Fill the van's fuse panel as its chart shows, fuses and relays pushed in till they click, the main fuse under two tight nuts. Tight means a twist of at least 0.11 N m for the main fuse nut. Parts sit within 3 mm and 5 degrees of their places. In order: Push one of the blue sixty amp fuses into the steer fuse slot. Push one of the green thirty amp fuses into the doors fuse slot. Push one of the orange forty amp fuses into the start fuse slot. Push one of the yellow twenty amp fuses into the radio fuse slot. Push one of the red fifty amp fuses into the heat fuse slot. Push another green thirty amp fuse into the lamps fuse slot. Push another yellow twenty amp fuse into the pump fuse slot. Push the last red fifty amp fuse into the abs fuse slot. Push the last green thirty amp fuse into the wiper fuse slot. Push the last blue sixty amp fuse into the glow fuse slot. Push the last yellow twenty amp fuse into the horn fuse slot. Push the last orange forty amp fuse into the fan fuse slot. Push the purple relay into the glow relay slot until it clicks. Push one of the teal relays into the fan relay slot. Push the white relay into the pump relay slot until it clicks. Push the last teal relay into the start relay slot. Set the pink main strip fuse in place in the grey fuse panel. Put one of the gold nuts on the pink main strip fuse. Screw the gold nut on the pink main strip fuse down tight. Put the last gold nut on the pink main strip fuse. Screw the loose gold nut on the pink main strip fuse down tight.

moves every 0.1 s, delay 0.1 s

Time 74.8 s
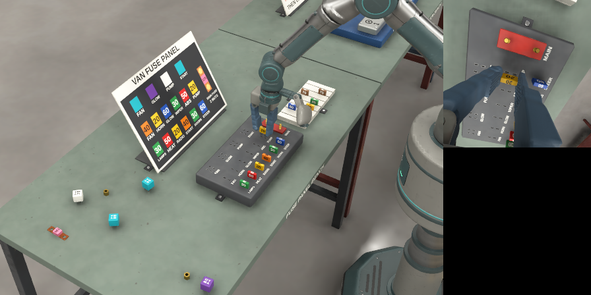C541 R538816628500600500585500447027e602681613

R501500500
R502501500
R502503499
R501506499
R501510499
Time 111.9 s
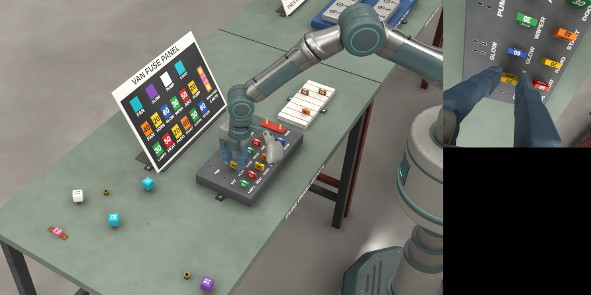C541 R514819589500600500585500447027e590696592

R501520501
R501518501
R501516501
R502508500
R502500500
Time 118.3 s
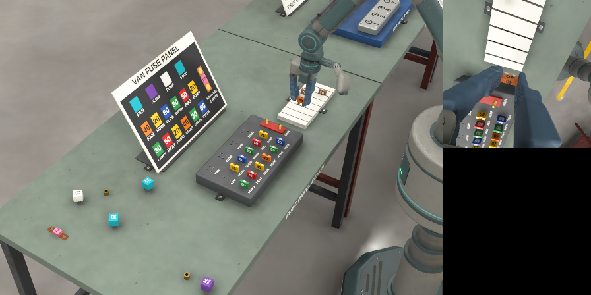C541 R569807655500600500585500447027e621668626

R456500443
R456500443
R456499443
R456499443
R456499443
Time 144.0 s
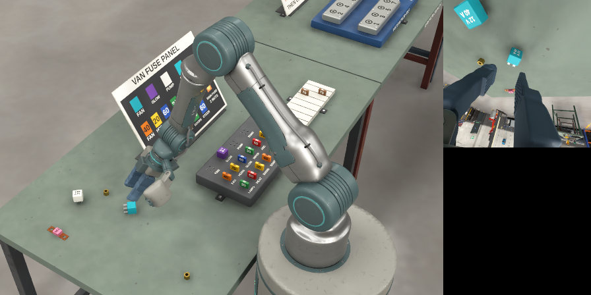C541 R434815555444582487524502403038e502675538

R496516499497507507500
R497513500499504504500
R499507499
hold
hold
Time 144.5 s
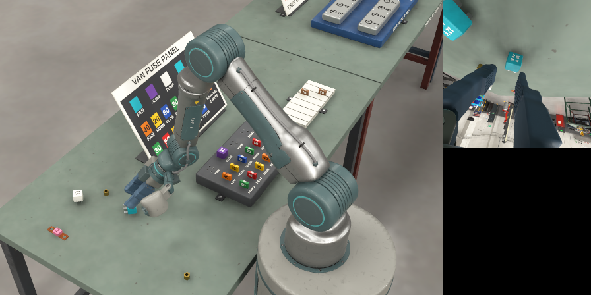C541 R432822554436576490515500401038e497682542

hold
R501502499
R502506499
R502511498499500500500
R501512499
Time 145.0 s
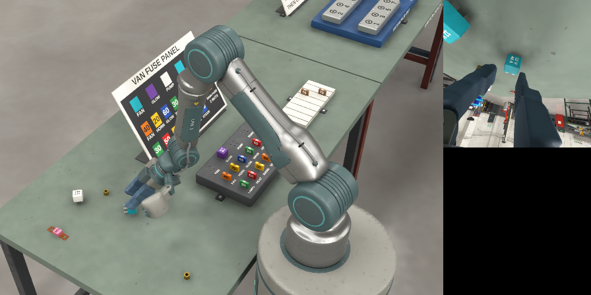C541 R433825554436576490516500401038e496684543

R500511499500500500500
R501509499
R501507498
R501505499500500500462
hold
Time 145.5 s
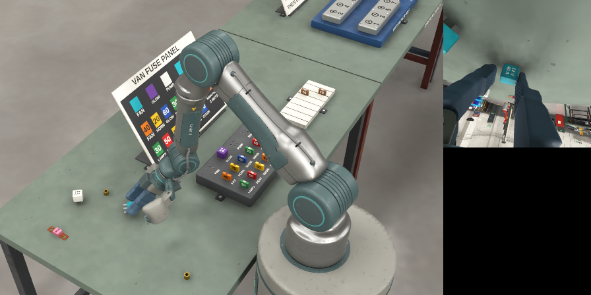C541 R433829554436576490516500401038e494687545

hold
hold
hold
hold
R501497499
R501488499
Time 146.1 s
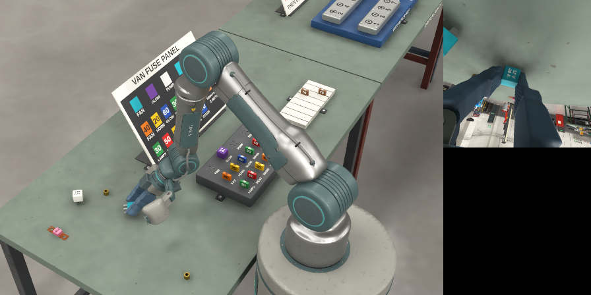C541 R433830554436577490516500401026e494688545

R501477498500500499500
R501472497500498494500
R501473496499496488500
R501482498499495484500
R501491499500495483500
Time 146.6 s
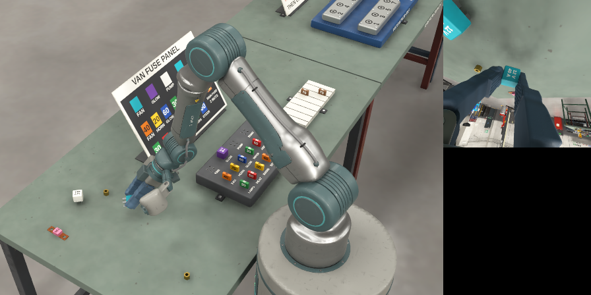C541 R433821554443581487518497402026e498679540

R501497499500494483500
R502498498499494483500
R503498497499495483500
R503499497499494481500
R503500497499493479500
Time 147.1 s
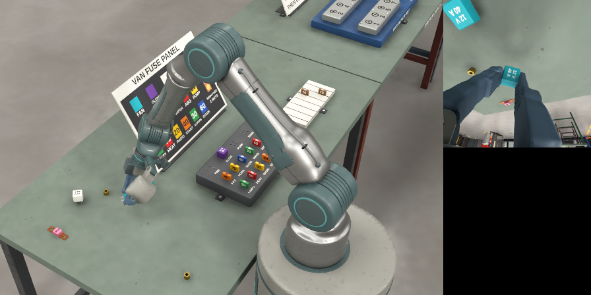C541 R433818553472594481526489404026e495678535

R504500499501493478500
R505500500504493478500
R504499500508492479500
R503499500511491480500
R503498501514491482500
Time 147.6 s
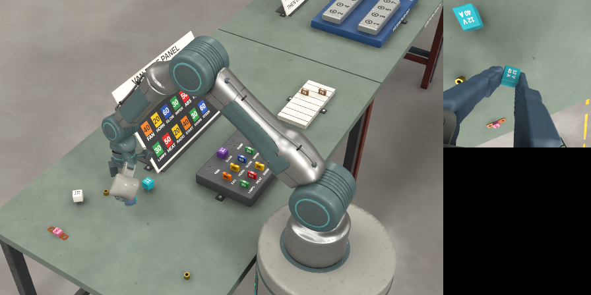C541 R434819553507598484532482407026e488685532

R502498502515491483500
R502498502515491484500
R502498501515492484500
R502499501515492483500
R502500501514492483500
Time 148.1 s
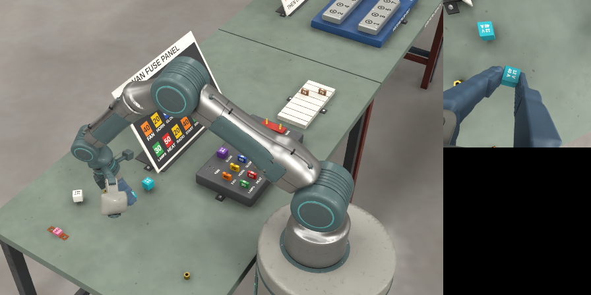C541 R435818554536593510542494409026e478693523

R502501502514492482500
R502502502513492482500
R501505501512493483500
R501508501510494485500
R502512501508496490500
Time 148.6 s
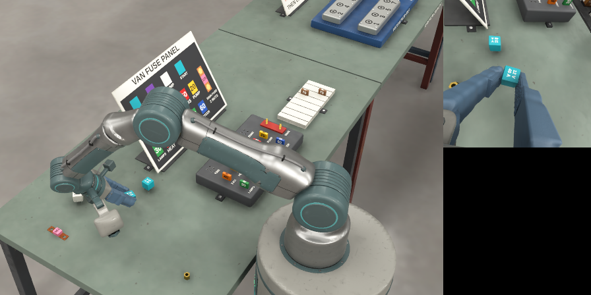C541 R435820555560571538554499416026e465712514

R502515500504498495500
R501512500
R501506500
hold
hold
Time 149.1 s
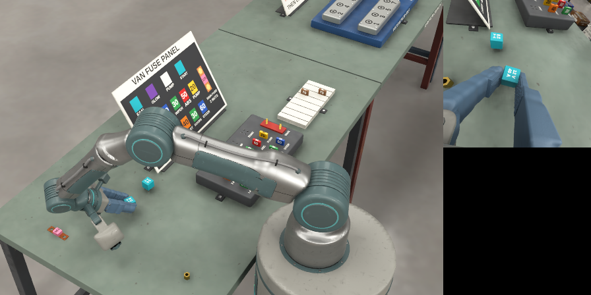C541 R435825555564564543556500417026e463718513

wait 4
R501498501
hold
hold
hold
R501500500
R501501501
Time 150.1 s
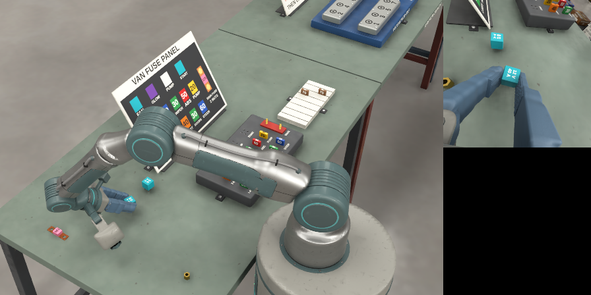C541 R435825556563565543556500417026e463718513

R501503501500501500500
R501504500
R501504500
R501503499
R501502500
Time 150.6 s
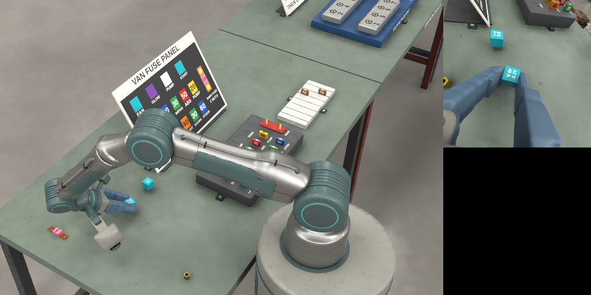C541 R435828556564564542555500417026e462721513

R501502500
R501501500
hold
hold
R501500500500500500512
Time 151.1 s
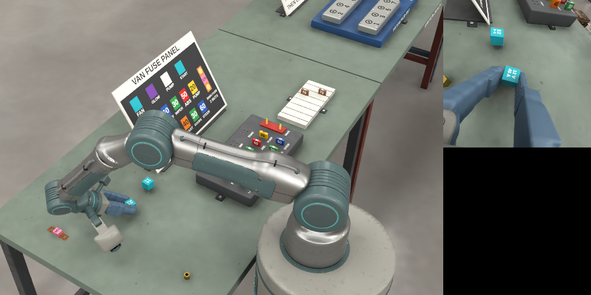C541 R435829556564564542555500417026e462721513

hold
hold
hold
hold
hold
R501493499
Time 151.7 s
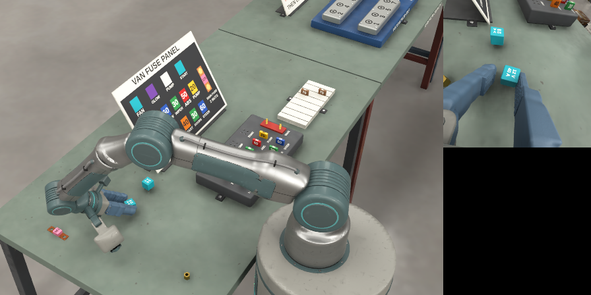C541 R435829556564564542555500417038e462722513

R502485498
R502479498496500505500
R502481498490500514500
R502485500485500523500
R501491499482500527500
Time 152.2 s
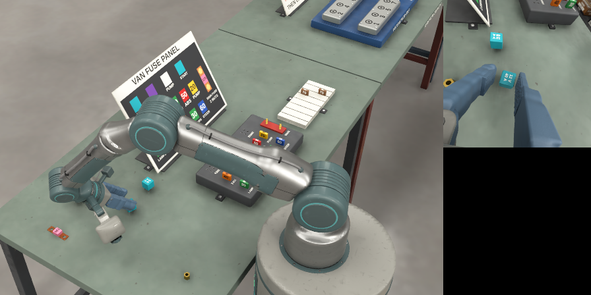C541 R436822555552578534555499417038e469704516

R500495500481500528500
R499497499481500527500
R499497499483500525500
R499497499486500522500
R499498499489500517500
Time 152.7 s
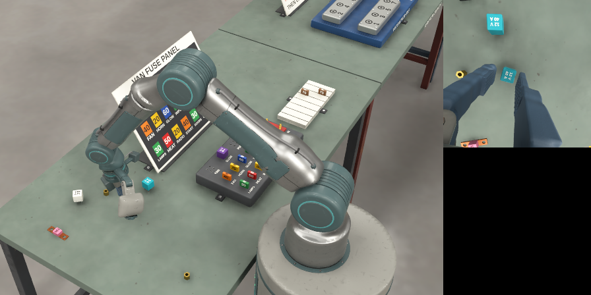C541 R435820555512599508556500417038e485684525

R500498499492500512500
R500498499495500508500
hold
hold
hold
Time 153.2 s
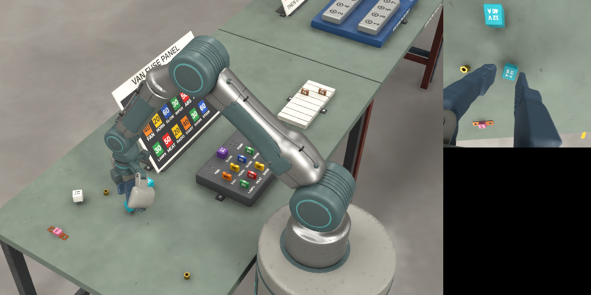C541 R435820555500600500556500417038e489681528

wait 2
R501504500500501500500
R501509501
R501517500
R501520500
R501517499
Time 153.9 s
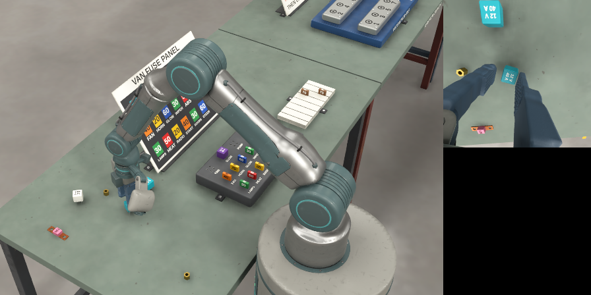C541 R435825555500600500555500417038e487683529

R501508499500500500462
R501501499
R501499499
hold
hold
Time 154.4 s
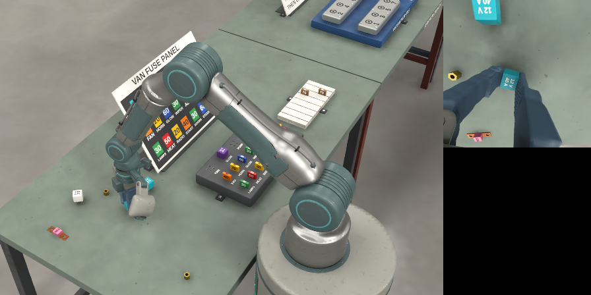C541 R435829555500600500555500417027e485686530

hold
R501497499
R501487499
R502474500500502500500
R508458504500510500500
R515449510500520500500
